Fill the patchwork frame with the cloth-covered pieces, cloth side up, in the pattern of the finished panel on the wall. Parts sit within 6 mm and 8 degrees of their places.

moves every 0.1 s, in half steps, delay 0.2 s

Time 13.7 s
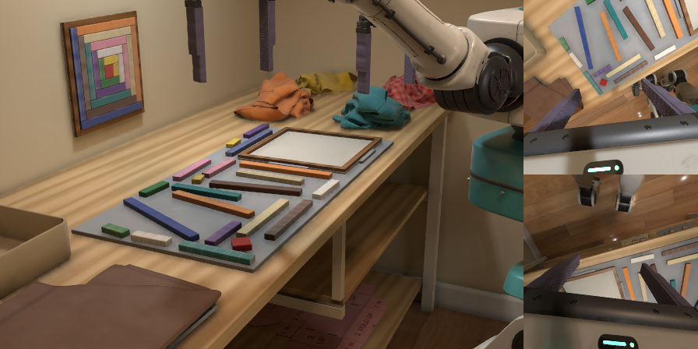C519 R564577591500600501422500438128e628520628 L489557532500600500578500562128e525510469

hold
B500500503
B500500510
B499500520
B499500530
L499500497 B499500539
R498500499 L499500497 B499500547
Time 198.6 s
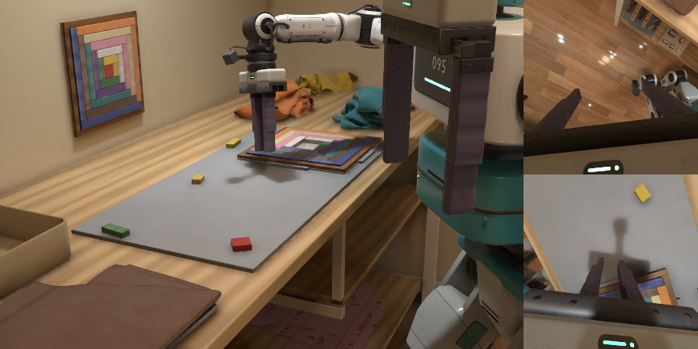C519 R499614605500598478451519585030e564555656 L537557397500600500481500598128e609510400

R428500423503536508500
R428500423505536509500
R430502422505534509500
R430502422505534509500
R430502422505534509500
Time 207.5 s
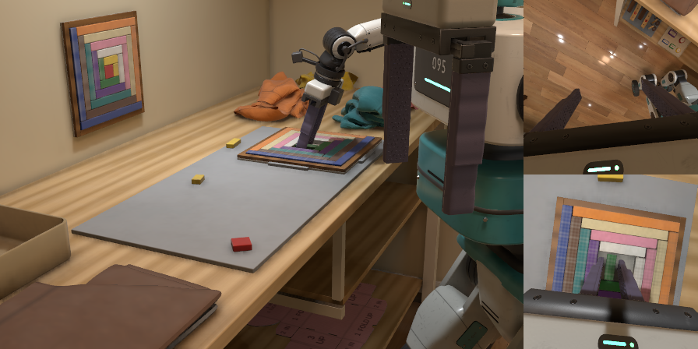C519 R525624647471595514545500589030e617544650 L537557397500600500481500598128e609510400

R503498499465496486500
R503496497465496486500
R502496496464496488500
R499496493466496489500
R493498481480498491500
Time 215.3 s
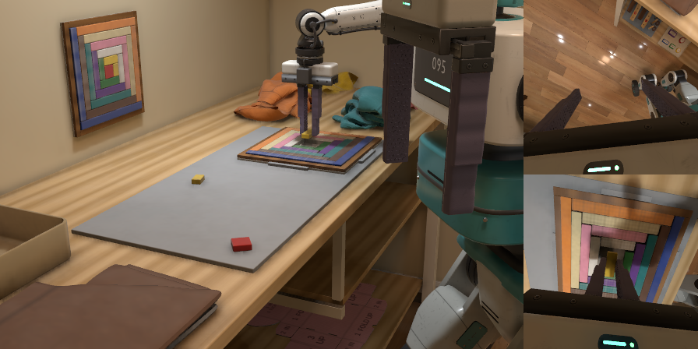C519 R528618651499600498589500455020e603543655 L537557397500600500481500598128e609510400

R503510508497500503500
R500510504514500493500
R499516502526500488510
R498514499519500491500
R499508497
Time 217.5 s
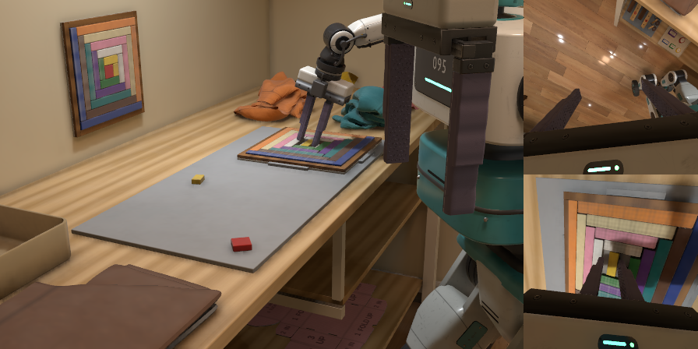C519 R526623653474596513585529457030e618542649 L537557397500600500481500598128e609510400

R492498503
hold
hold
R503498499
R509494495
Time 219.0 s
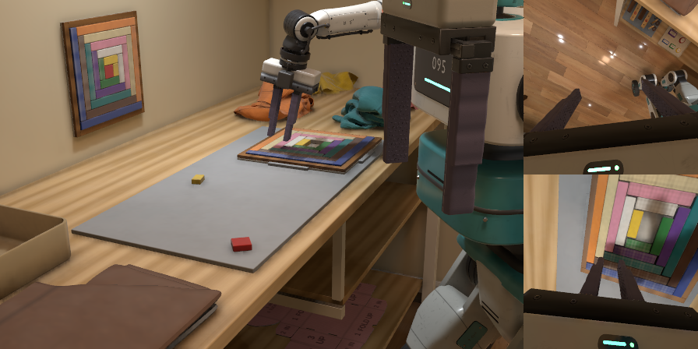C519 R507615635481598508591520463030e593546657 L537557397500600500481500598128e609510400

R422500427496490489500
R422502427498490490500
R422504427497490492500
R422506427497490492500e394526449
R422508427497490492500
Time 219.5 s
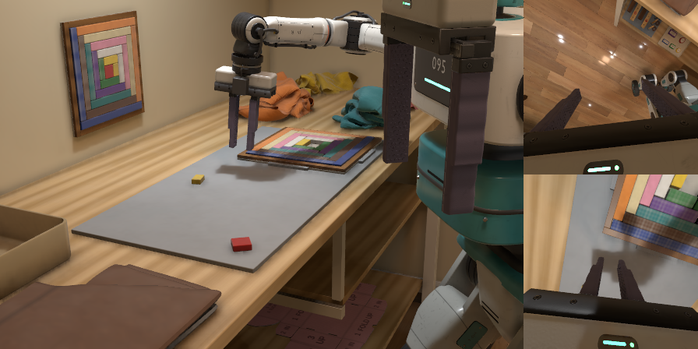C519 R485615615491600503595510471030e557558654 L537557397500600500481500598128e609510400

R424508430497490492500
R439510441499492493500
R454508457500494496500
R475506478
hold
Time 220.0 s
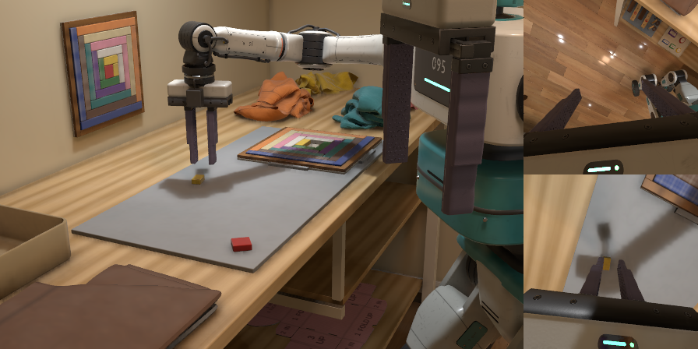C519 R466617597500600500598500479030e530564637 L537557397500600500481500598128e609510400

R500500500
hold
R500504500
R499522502
R501540503498500499500
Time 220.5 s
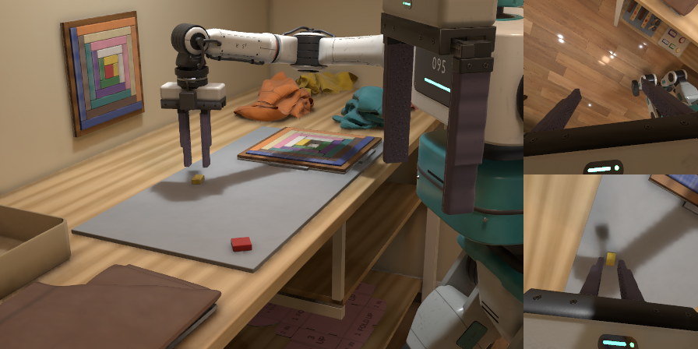C519 R464618595500600500598500480030e527564633 L537557397500600500481500598128e609510400

R502538501
R500526500
R500512500
R500504500
hold
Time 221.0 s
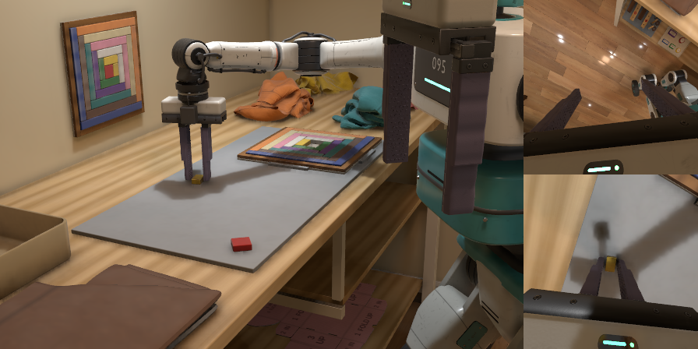C519 R464626596500600500598500480030e528567634 L537557397500600500481500598128e609510400

R500500500500500500484
hold
hold
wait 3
R500480500500500500492
R504462502
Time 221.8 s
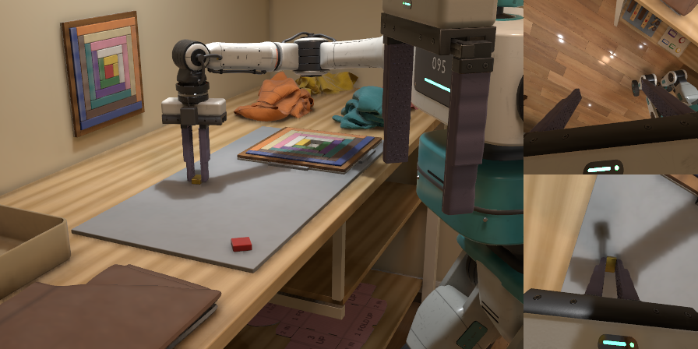C519 R464626596500600500598500480020e528567634 L537557397500600500481500598128e609510400

R516462514500492500500
R533470528500480500500
R550476540500472500500
R563482551500466500500
R565488554500464500500
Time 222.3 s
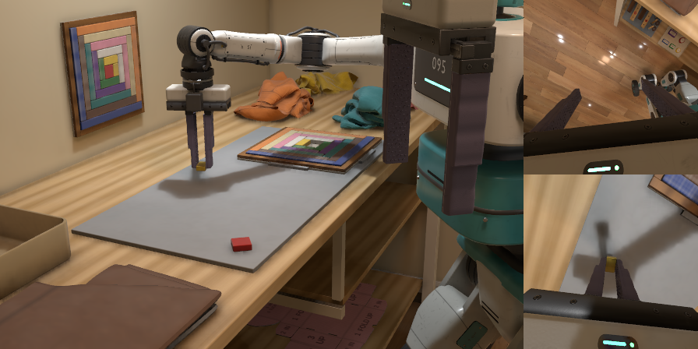C519 R468618599500600500599500487020e531564637 L537557397500600500481500598128e609510400

R566494552501462498500
R566496552501462498500
R566496552499464497500
R565498554499464497500
R565500554500464500500
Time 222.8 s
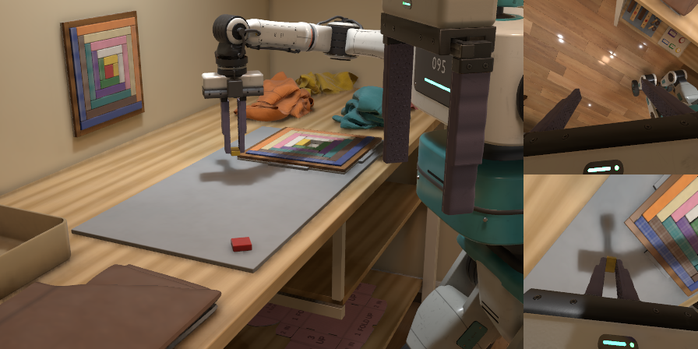C519 R485615613499600500598501522020e550560651 L537557397500600500481500598128e609510400

R566500552500464500500
R566500552500462500500
R565502554501462498500
R565504554501464498500e582476504
R564504553500464500500
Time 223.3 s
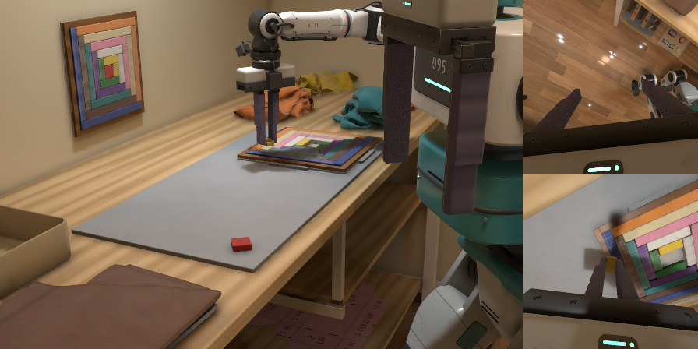C519 R504615628499600500584501554020e573552658 L537557397500600500481500598128e609510400

R564504552498464499500
R566506552500462500500
R564508552500464500500
R552508544501470498500
R538508533501478498500e537500491
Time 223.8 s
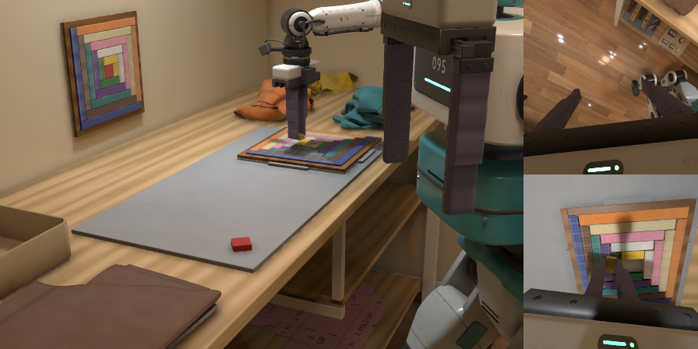C519 R522617643499600500560501580020e596545657 L537557397500600500481500598128e609510400

R520506518500488500500e522506495
R506502505500496500500e510500498
hold
hold
R500510500
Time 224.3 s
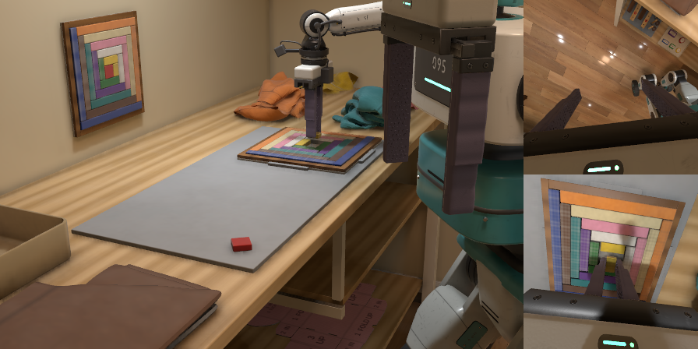C519 R531618650500600499545501589020e606543654 L537557397500600500481500598128e609510400

R500522500
R498528499
R498526499500500500510
R500518500
R499510502
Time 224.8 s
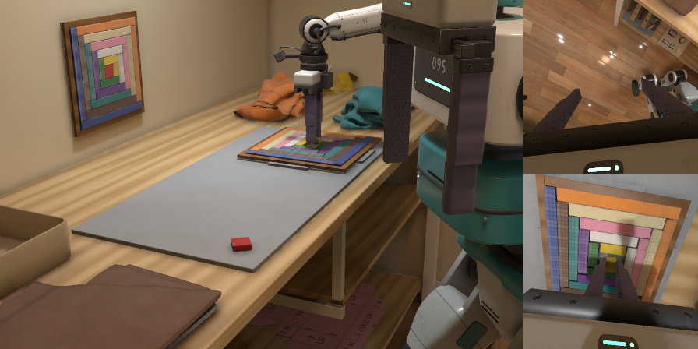C519 R531622650500600499545500589020e605543655 L537557397500600500481500598128e609510400

hold
hold
hold
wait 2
R500498500508500497500
R500496500517500492500
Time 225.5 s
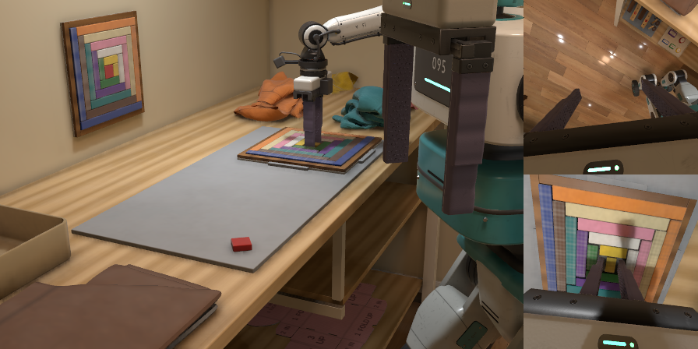C519 R530625650500600500545500589030e604543655 L537557397500600500481500598128e609510400

R500496500518500490500
R501496498518500490500
R500496500517500492500
R501498503517500492500
R501498503518500490500
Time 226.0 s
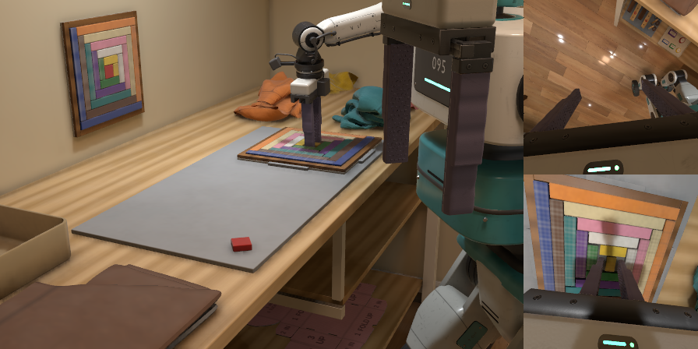C519 R531624650506599512545486588030e599543656 L537557397500600500481500598128e609510400

R503496503515500491500
R507498514509500495500
R512500526
R513500524
R510500516
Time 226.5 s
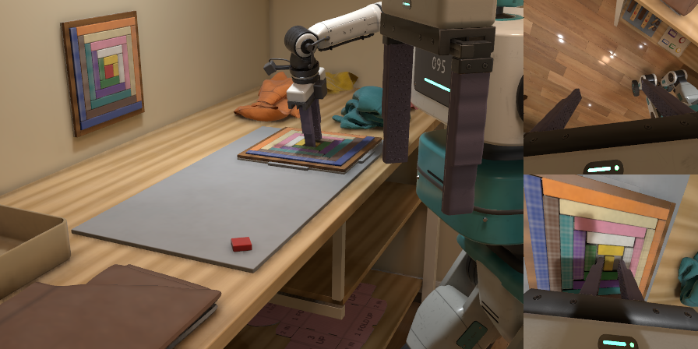C519 R531623652513596526543471585030e593543657 L537557397500600500481500598128e609510400

R505500509
hold
hold
R497498497
R493494490
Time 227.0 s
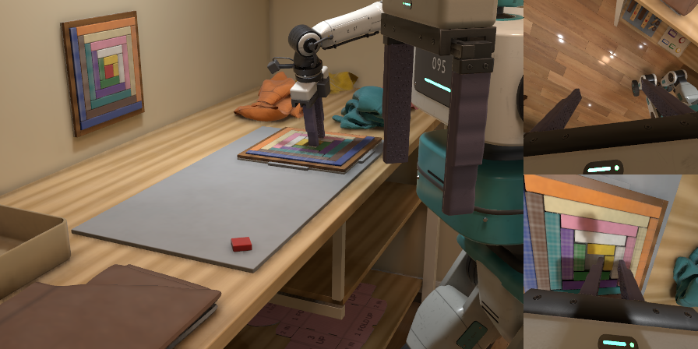C519 R533623655513596526543471585030e596542656 L537557396500600500481500598128e609510400

R492480488e490510502
R494468484501498498511e492510503
R489472466500496500500e489508504
R484484444497494501500e478510505
R477490421495490502500e455522506
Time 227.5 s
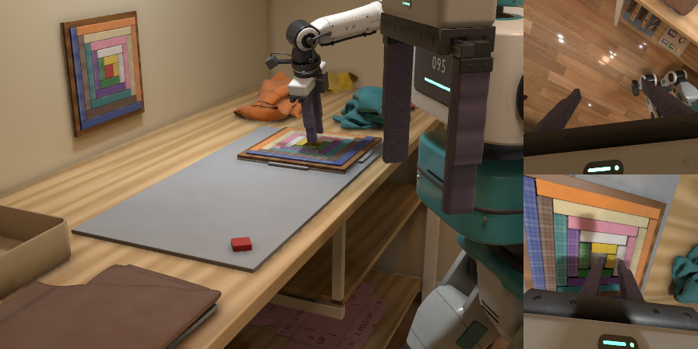C519 R532619653513596526543471586030e594543657 L537557397500600500481500598128e609510400

R469492404495488502500
R468496397495486502500
R469496395493486501500
R469496395493486501500
R469498395493488501500
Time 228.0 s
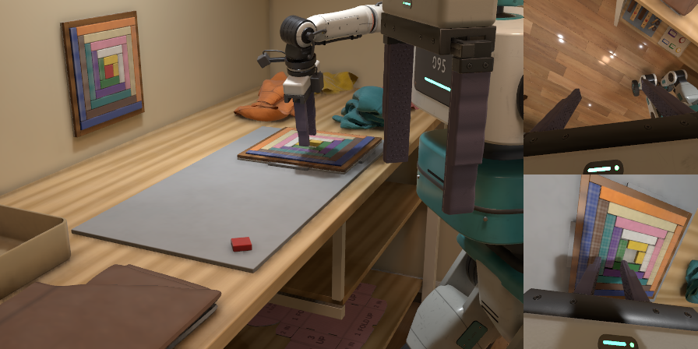C519 R525616630509597524535475590041e580549658 L537557397500600500481500598128e609510400

R469498395493488501500
R469498395493486501500
R469498395493486501500
R467498395493486501500e403528447
R467500395492486503500e412508442
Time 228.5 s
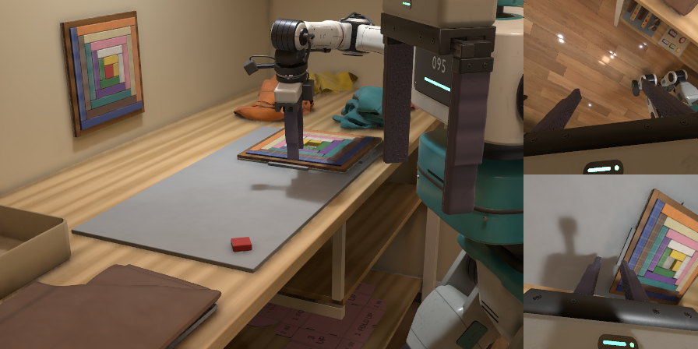C519 R517615601505598519523481595041e552560652 L537557397500600500481500598128e609510400

R469500395493486501500e418488438
R470502394493486501500e425474437
R469502395493488501500e432468432
R469502395491488500500e438478423
R467502395491486500500e445494419
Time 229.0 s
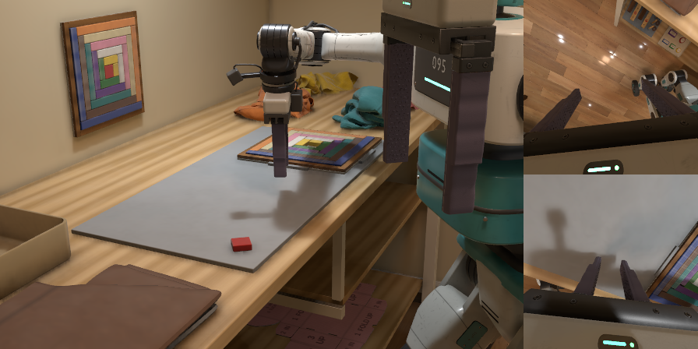C519 R508615572501599513510487599041e527560634 L537557397500600500481500598128e609510400

R467504395493486501500e451502420
R469504395490486502500
R468504397491486500500
R467504395493486501500
R469508395493486501500
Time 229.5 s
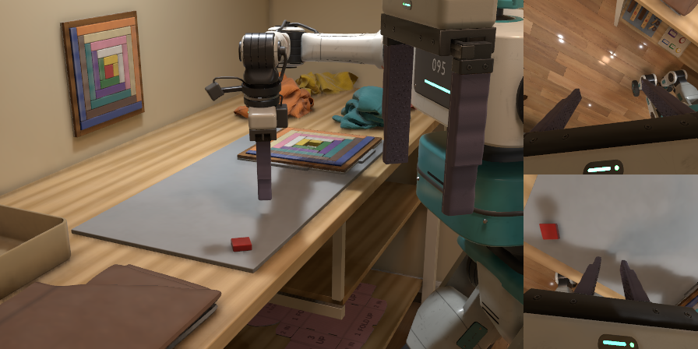C519 R499616543500600507497493600041e512558611 L537557397500600500481500598128e609511400

R469508400491488500500
R474508418493490501500
R480506438495492502500
R489504466
R496502489497498501500
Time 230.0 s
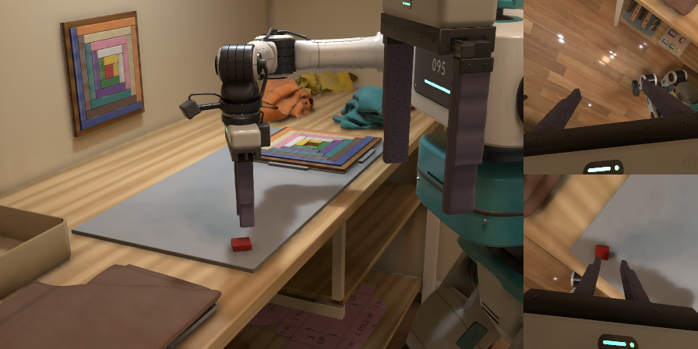C519 R491617516500600502485498599041e506559587 L537557397500600500481500598128e609510400

hold
hold
R498520504
R497540505
R498536504500498500500
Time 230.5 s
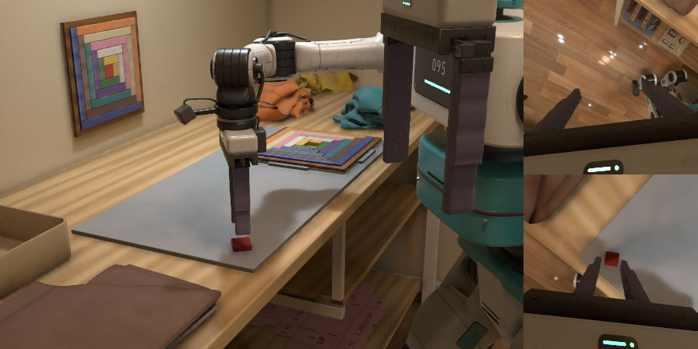C519 R490618511500600500483500599041e506559584 L537557397500600500481500598128e609510400

R499522502
R500510500500500500500
R500504500
hold
R500500500500500500485
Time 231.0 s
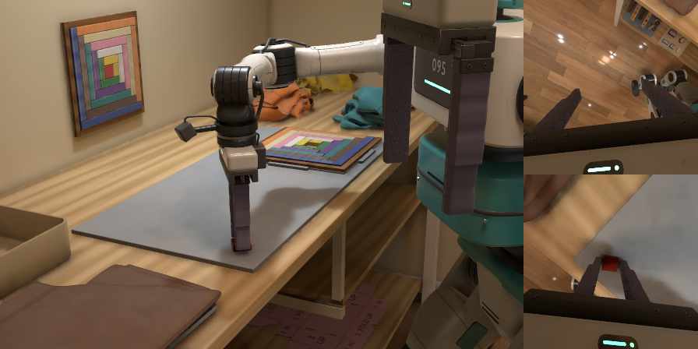C519 R489625512500600500482500598041e506563585 L537557397500600500481500598128e609510400

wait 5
R500500500500500500491
hold
hold
R500482500
R501462503
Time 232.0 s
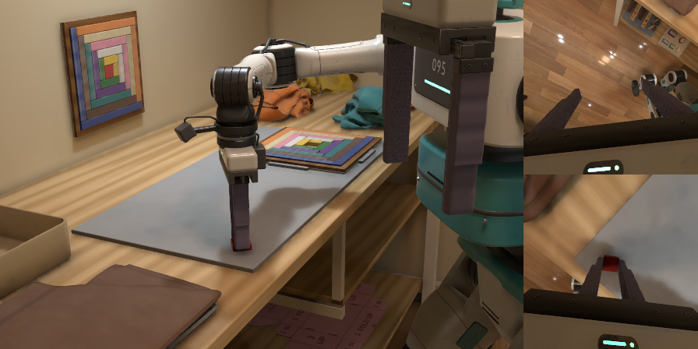C519 R489625512500600500483500598032e506563585 L537557397500600500481500598128e609510400

R507460523500504500500
R515470549500508500500
R523478574501510498500
R528484592501512498500
R531490600501512498500
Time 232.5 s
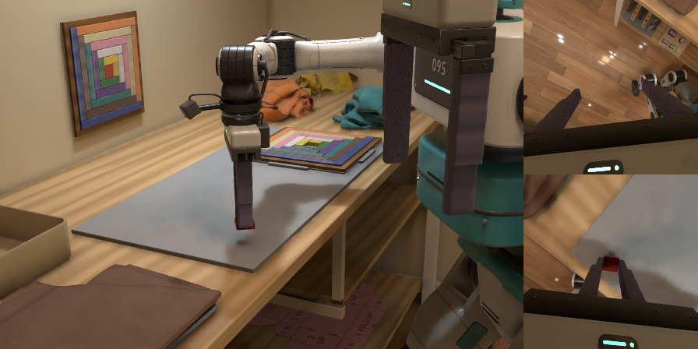C519 R491617519499600500486500599032e507559590 L537557397500600500481500598128e609511400

R530494602501514498500
R530496602501514498500
R532498603501514498500
R532498603503514499500
R530498602503514499500
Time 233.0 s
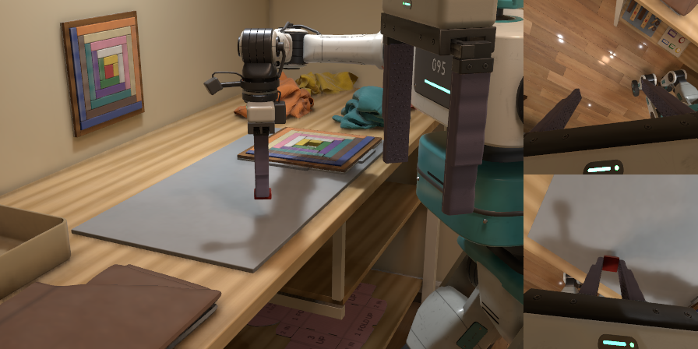C519 R500614547499600499499501600032e515559617 L537557397500600500481500598128e609511400

R530498602501514498500
R530498602501514498500e585488579
R530500602501514498500
R531502600501512498500
R531502600503512499500
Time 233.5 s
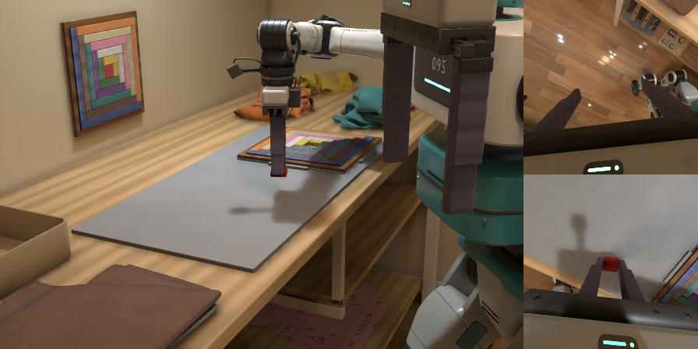C519 R508614575499600499513501599032e535558642 L537557397500600500481500598128e609510400

R530500602503514499500
R530500602501514498500
R531502600500514500500
R528504601502514501500
R530504602502514501500e599494506
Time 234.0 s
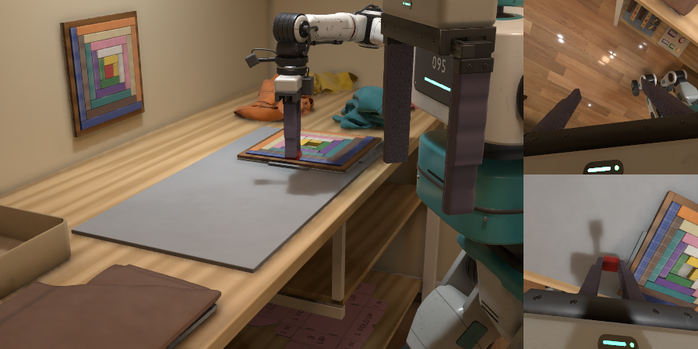C519 R517614603500600499525501597032e566555656 L537557397500600500481500598128e609510400

R530504602501514498500
R530504602501514498500
R531506600502514501500
R528506597502514501500
R524506582502510501500
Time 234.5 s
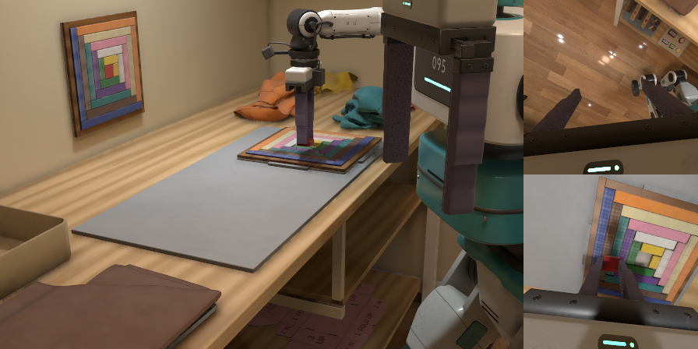C519 R525615632500600499538501592032e593552658 L537557397500600500481500598128e609510400

R516508560503508499500e529500494
R507504532
R502500510
R500500500500500500500
hold
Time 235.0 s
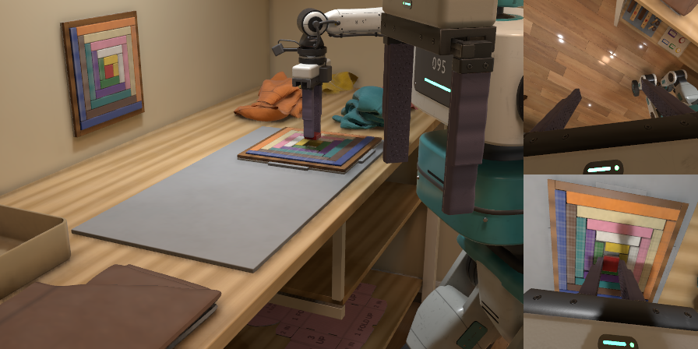C519 R530617648500600500545500589032e604550656 L537557397500600500481500598128e609510400

hold
R498512499
R498522499
R500524500
R498520499
R501514498
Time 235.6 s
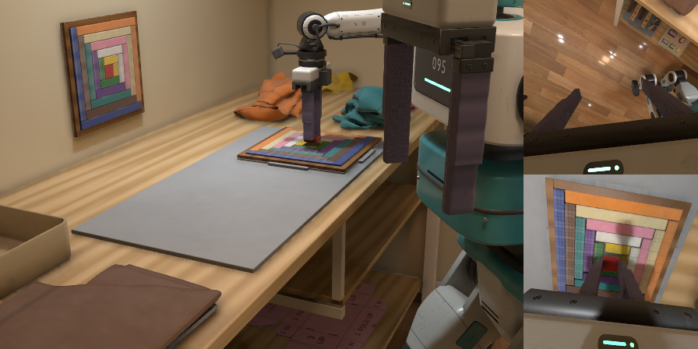C519 R530620648500600500545500589032e604550656 L537557397500600500481500598128e609510400

R500508500499500502510
R500504500500500500505
hold
R500500500
hold
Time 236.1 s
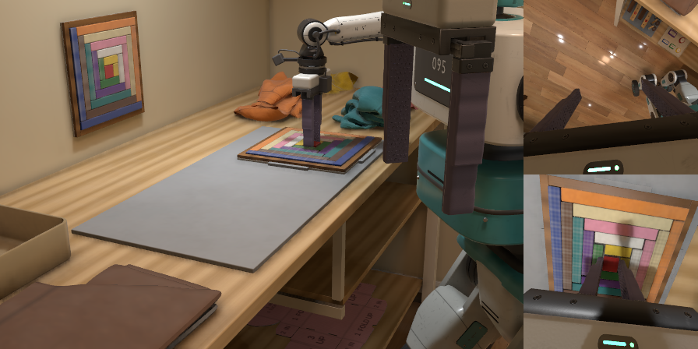C519 R530623648500600500545500589032e604550656 L537557397500600500481500598128e609510400

hold
hold
hold
R500476500
R500452500500500500523
R497442492e499508502
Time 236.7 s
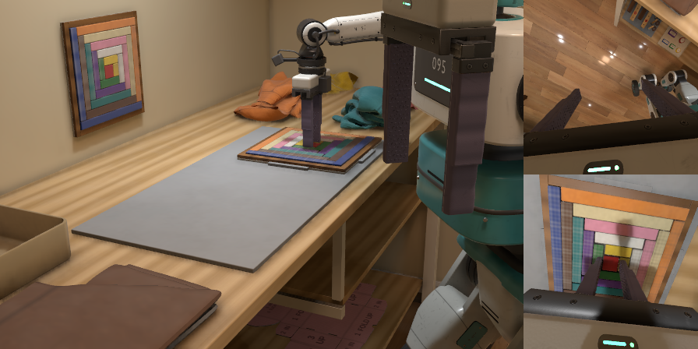C519 R530622648500600500545500589037e604550656 L537557397500600500481500598128e609510400

R491440485500496500500
R486428474500494500500
R481418465500494500500
R473428448500490500500
R467448434498486499500
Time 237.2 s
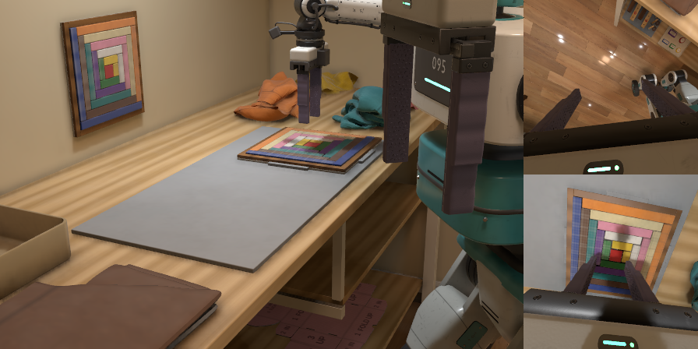C519 R527604644500600500543500590060e601551656 L537557397500600500481500598128e609510400

R460472420499484497500
R457490412500482500500
R455500411500482500500
R453504410498482499500
R453508410498482499500
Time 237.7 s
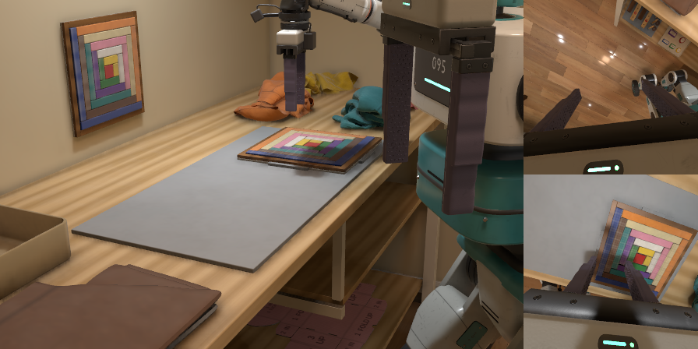C519 R517594623500600500529500596060e581552658 L537557397500600500481500598128e609510400

R456510414500484500500
R465512429499486502500
R473512448499490502500
R486506474
R495502491
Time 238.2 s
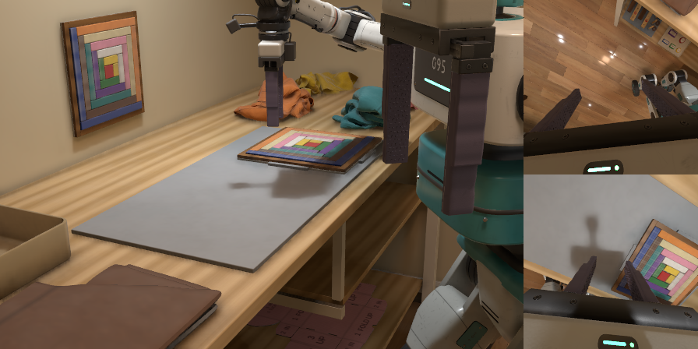C519 R506597601500600500514500599060e555556653 L537557397500600500481500598128e609510400

hold
hold
hold
R500500500500498500500
hold
hold
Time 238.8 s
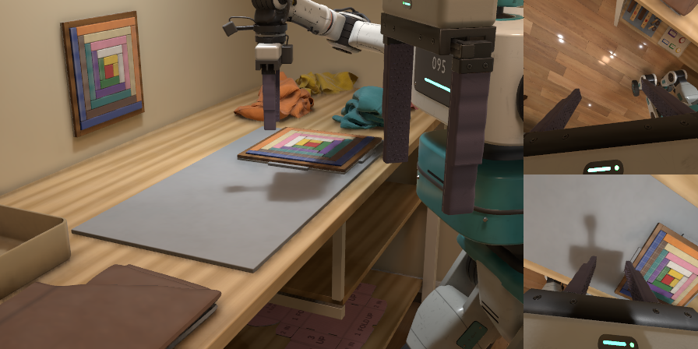C519 R505597599500600500513500599060e551556651 L537557397500600500481500598128e609510400

hold
hold
hold
hold
hold
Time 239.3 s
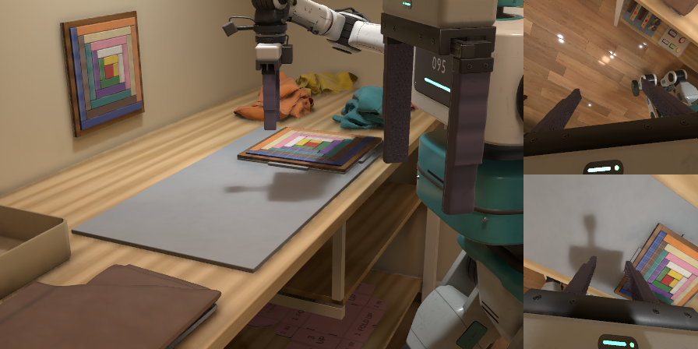C519 R505597599500600500513500599060e551556651 L537557397500600500481500598128e609510400

hold
hold
hold
hold
hold
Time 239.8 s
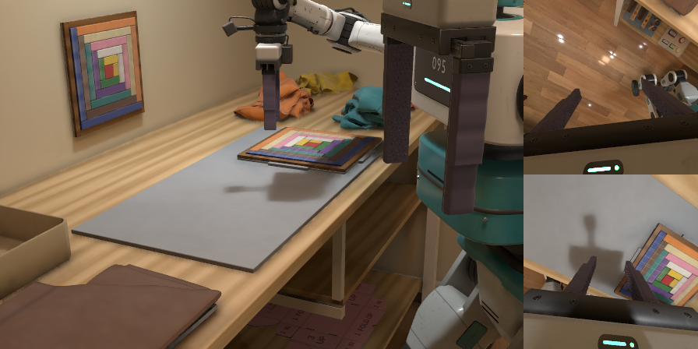C519 R505597599500600500513500599060e551556651 L537557397500600500481500598128e609510400

done
